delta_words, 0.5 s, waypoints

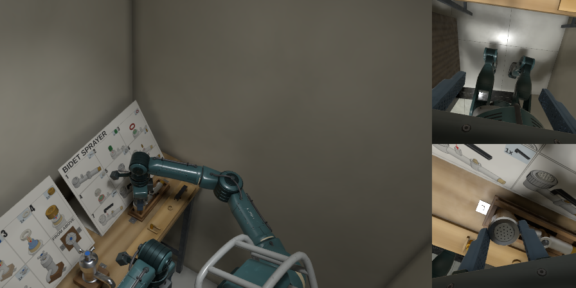R -110 1209 868, 0 100 0, -19 0 98, 45. L -22 1036 449, 0 100 0, 56 0 83, 110. Base. Camera 2116, 10 71 70, 99 -14 0

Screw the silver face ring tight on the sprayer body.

R right 0 cw 60 close 10 L right 0 B500500500
